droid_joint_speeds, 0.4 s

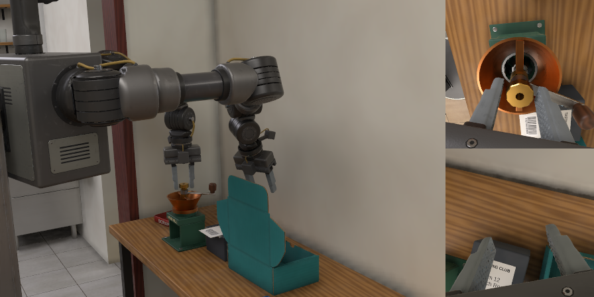R joints 92 18 -111 82 -55 -15 -39, 668 -134 199, 41 9 -91, 20 -98 0, 60. L joints 94 9 -111 83 -70 6 41, 557 97 189, 0 0 -100, 84 -54 0, 38. Torso joints 891. Base. Camera -558 -1293 664, 67 72 -20, 73 -68 -4

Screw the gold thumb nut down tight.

[0.01, 0.00, 0.01, 0.01, -0.01, 0.01, 0.01, 0.45, 0.00, 0.00, 0.04, -0.01, -0.05, 0.00, 2.10, 0.65, -0.009, 0.000, 0.000, 0.000]
